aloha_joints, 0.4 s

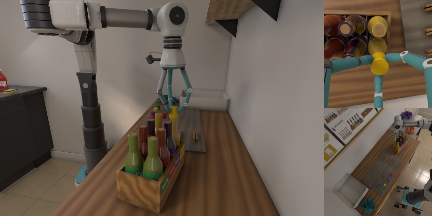R joints 67 90 -67 100 91 -88 -21, 430 -626 235, 4 2 -100, 86 50 4, 24, tips 0 -15 199, 17 10 199, -17 11 199. Torso joints 487. Base. Camera 301 -1200 427, 15 94 -30, 99 -15 1
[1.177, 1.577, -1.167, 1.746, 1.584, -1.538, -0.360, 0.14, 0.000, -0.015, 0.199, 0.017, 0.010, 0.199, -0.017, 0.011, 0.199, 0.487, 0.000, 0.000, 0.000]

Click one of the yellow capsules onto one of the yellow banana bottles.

[1.132, 1.576, -1.199, 1.744, 1.570, -1.460, -0.361, 0.05, 0.000, 0.008, 0.191, -0.017, -0.010, 0.182, 0.017, -0.009, 0.182, 0.487, 0.000, 0.000, 0.000]
